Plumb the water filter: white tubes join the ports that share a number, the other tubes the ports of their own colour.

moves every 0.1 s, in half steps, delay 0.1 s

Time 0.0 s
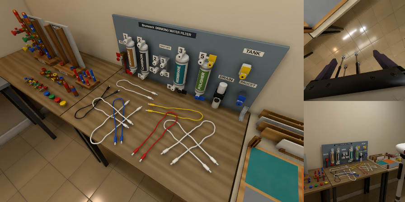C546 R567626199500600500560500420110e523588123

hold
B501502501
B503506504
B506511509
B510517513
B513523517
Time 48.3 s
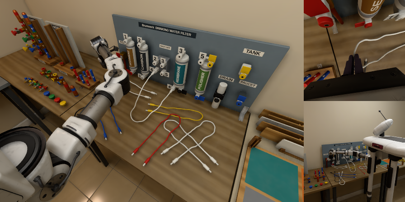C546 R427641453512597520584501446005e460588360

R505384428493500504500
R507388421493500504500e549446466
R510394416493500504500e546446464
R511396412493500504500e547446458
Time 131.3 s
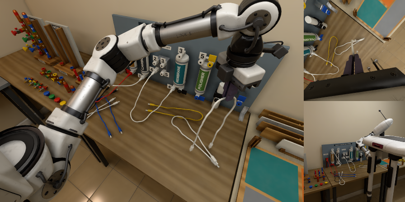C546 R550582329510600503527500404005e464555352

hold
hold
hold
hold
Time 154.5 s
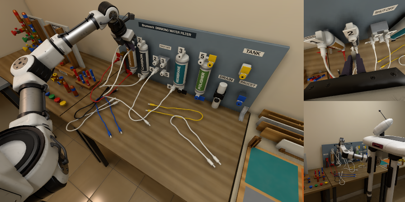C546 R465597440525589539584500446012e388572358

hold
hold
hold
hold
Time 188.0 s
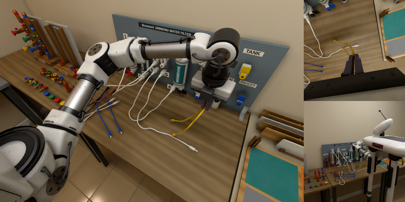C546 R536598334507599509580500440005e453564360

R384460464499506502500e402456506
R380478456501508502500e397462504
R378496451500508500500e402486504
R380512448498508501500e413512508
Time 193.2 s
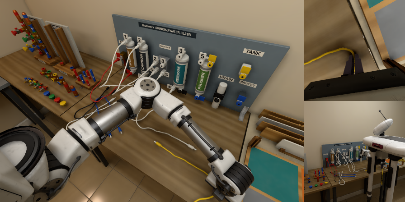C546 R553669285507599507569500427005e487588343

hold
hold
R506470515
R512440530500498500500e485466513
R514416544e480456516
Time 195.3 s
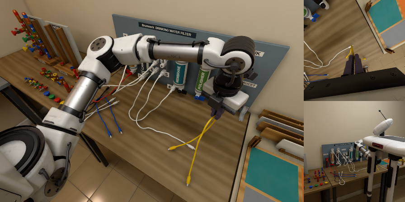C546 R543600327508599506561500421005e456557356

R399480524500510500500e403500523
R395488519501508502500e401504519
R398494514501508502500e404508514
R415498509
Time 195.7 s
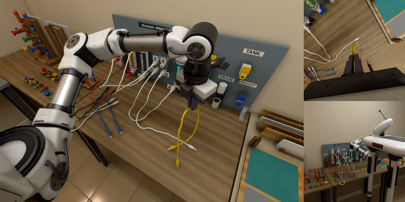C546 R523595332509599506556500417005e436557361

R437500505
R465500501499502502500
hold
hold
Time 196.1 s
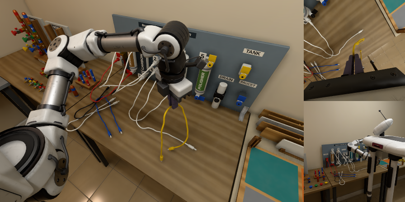C546 R510595333509599506554500416005e423558362

R502500499500500500500
hold
R500500500
hold
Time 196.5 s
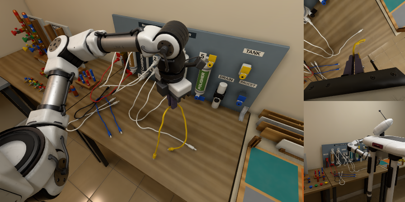C546 R510595333508599505553500415005e423559362

hold
hold
hold
hold
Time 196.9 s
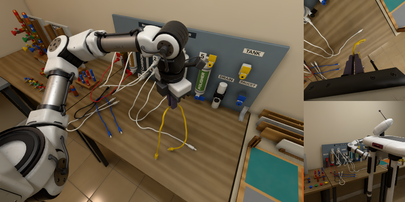C546 R509595333508599505553500415005e423559362

hold
hold
hold
R496484499500504500500
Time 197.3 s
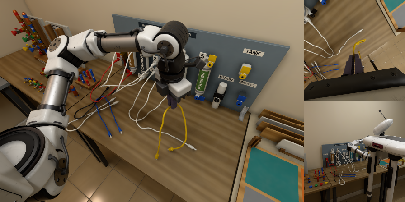C546 R509595333508599505553500415005e423559362

R496472493500508500500
R522484475
R556512453500504500500e565486494
R576534444e585488491
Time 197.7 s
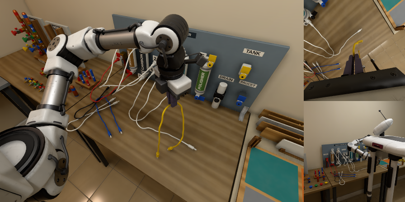C546 R510592331509599505550500413005e425557362

R577542441500502500500e586496489
R572548445e584506487
R570554445e582514488
R567560448e579518486
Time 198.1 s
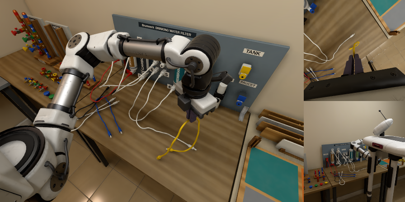C546 R525599320508600505549500413005e442556360

R563566449e574518484
R558570453
R554576456
R551580459
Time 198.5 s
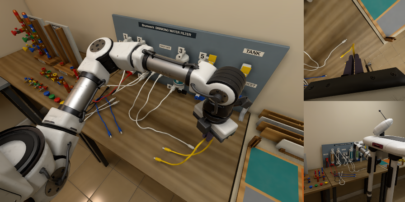C546 R538612310508600505549500413005e458560356

R548584462
R544584463e555538481
R540586464e550536480
R538588467500498500500e548538478
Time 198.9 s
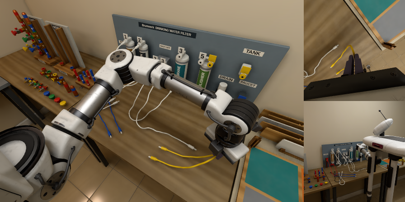C546 R548629302508600505549500413005e470568353

R535592470
R536592471
R532592473
R529594471499498498500e537546475
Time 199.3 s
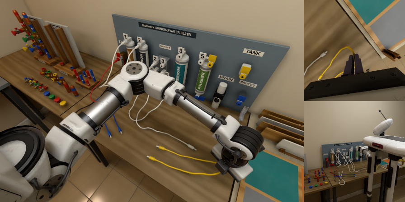C546 R555647296508600505550500413005e480577348

R528592474
R523576479
R515556486
R509528493
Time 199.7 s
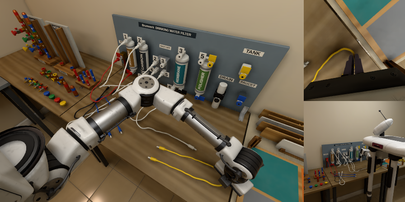C546 R561665291508600505550500414005e487587343

R503510497
hold
hold
R498500501500500500540
R498500501500500500540
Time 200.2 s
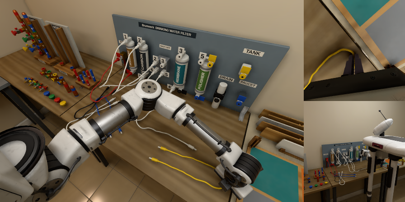C546 R562669290509599505550500414005e488590342

R500500500500500500540
R500500500500500500540
R500500500500500500540
R500500500500500500531
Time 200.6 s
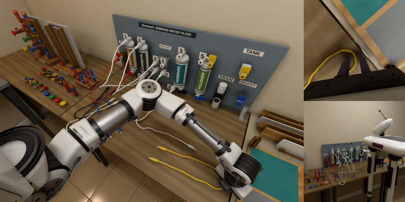C546 R562669290509599505550500414034e488590342

hold
hold
hold
hold
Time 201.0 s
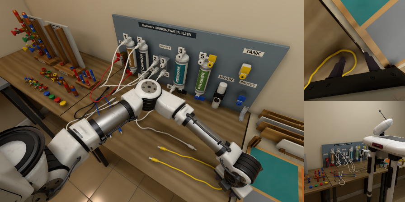C546 R562669290509599505550500414058e488590342

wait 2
R498500507
R492498515
R488478518499500502500
R492442510496500507500e491468507
R490410507494500510500e490450507
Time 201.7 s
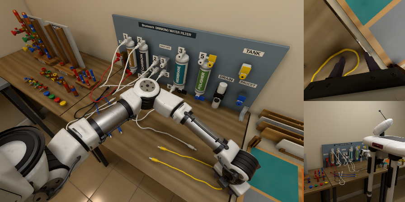C546 R560668292508600505550500414058e487589344

R480392512494496510500e482442511
R457406531497488505500
R429438557502478499500
R405472576505472495500e398470566
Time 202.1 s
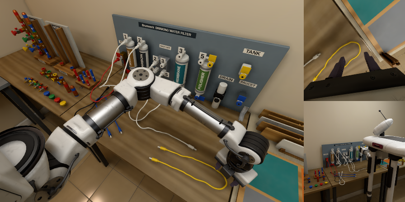C546 R556649295503600502553500415058e482579347

R396490583506470492500e385472563
R394498581506470492500e377476557
R394502581505470495500e376484547
R391502580505470496500e375484537
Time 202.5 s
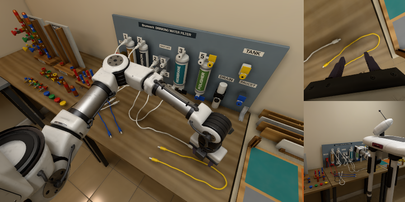C546 R536645310507600506569499428058e460573359

R391504578504470499500e373486527
R388506575504470499500e366488518
R387504573502470499500e365486506
R387504571501470502500e363492499
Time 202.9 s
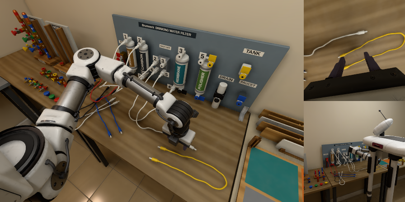C546 R514646326508599511583499444058e434570365

R387504571501470502500e361490486
R384504567501470502500e356492475
R383504566499472502500e361494464
R383504564496472501500e362498451
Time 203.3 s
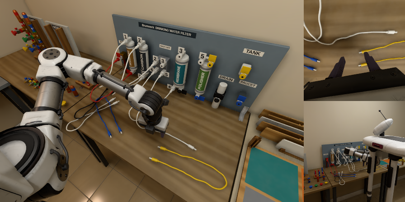C546 R491646340506599512592500462058e405569363

R383504564496470501500e369498441
R380504562499470502500e373496431
R379502558499472502500e386498424
R379504556496472501500e396498417
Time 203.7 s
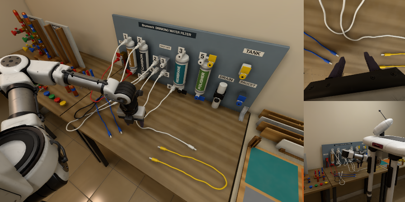C546 R467647352503599511598499481058e378568351

R378504554496472501500e403502413
R378504553496472501500e415502411
R378502553498472501500e428500412
R377502549498472501500e439500415
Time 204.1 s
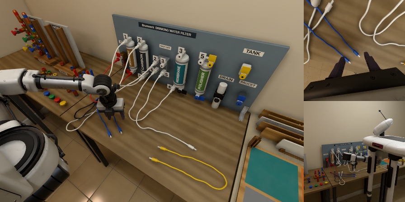C546 R442648363500600509600499501058e358569334

R374504547498472501500e448502419
R374504545500472500500e456504423
R373506543501472502500e461504428
R372506540502472501500e472502435
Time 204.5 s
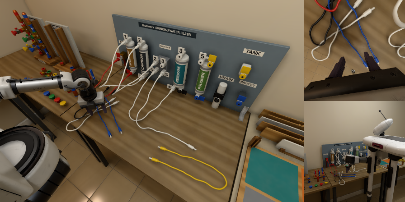C546 R417649372499600507598499520058e347569317

R371508538502472501500
R375510537502472501500
R380514533502472501500e485512463
R399520526502474501500
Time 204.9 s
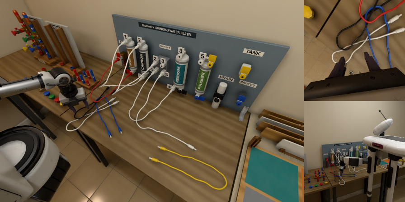C546 R391650380497600508592499539058e341571305

R426524518502478501500
R461522509501484502500
R485512504
hold
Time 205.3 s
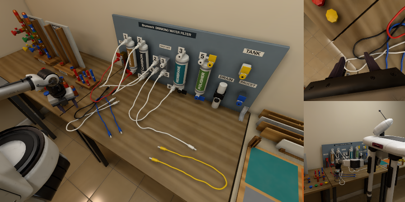C546 R376654384495600508585499553058e339574301

hold
hold
hold
R502518493500506500461
R505536488500512500500
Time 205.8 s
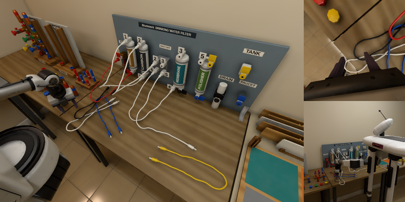C546 R375655384495600508585500553058e339574301

R505554488500512500500e495524497
R502556493e496526501
R501552496e500522508
R500540500500502500500e500520506
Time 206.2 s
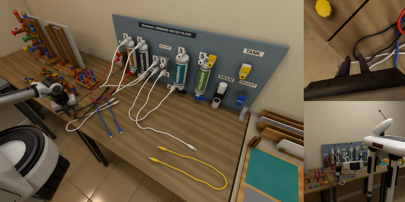C546 R376665382495600509588500548019e339579301

R500522500
R500508500
hold
hold
hold
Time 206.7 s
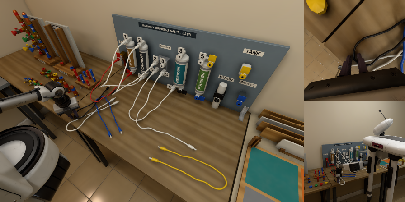C546 R376669382496600509588500547019e339581301

hold
R501500502
hold
hold
hold
R500500500500500500481
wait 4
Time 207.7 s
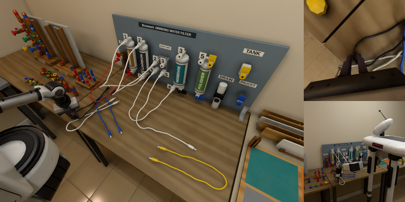C546 R376669382496600509588500547012e339581302

hold
Re496518493
hold
hold
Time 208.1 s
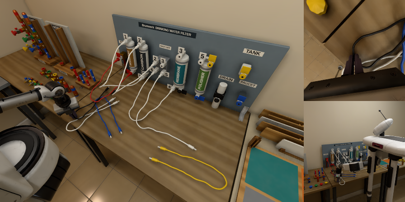C546 R376669382496600509588500547005e338582301

R498500499
hold
hold
hold
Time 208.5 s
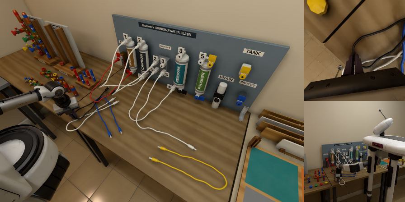C546 R376669382496600509588500547005e338584301

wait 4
R498500501
R494488493
R486462481
R500500500
hold
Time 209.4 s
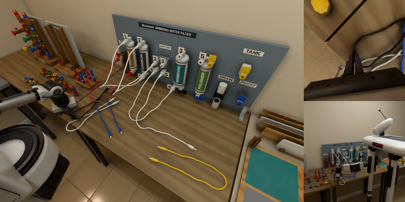C546 R375666380495600509588500547005e338582298

hold
hold
hold
hold
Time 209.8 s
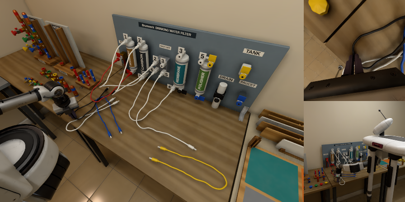C546 R375669382495600509588500547005e338584300

R502496499
R515466496500502500500
R530432490500504500500e500458494
R543402482500506500500e504440493
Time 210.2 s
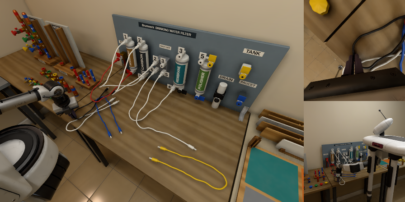C546 R376667381496600509588500547005e338583300

R549388476500508500500e508434492
R552382471500510500500e508436485
R552380471500510500500e511436487
R552380471499510498500e513438488
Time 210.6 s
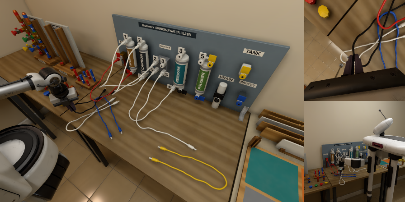C546 R386645377496599510591500542005e339570298

R554380471498510499500e516438491
R556382470498510501500e514456498
R560384469498510501500e507482509
R564386468499510498500e511482516
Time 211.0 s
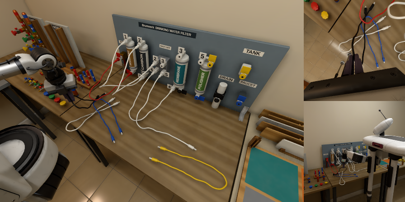C546 R397621371496599510593500536005e342558296

R566388469499510498500e519468522
R573392470500510500500e521474538
R576394468500510500500e524486556
R581400469498510501500e530488571
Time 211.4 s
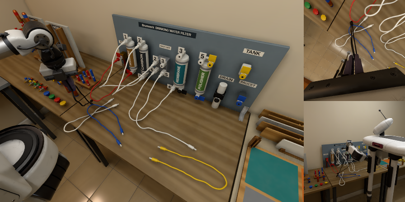C546 R410598365497599510596500529005e345554300

R581404469498510499500e537484575
R574418473499508498500e540484568
R558438478500506500500e534488557
R532466489500504500500e523496537
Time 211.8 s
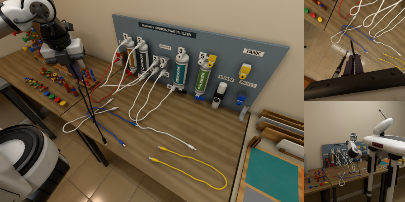C546 R426579359498599510597500523005e352551314

R512486497
hold
hold
hold
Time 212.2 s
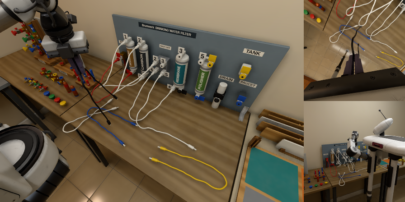C546 R430574358498599510598500521005e354550318

hold
R501502502
hold
hold
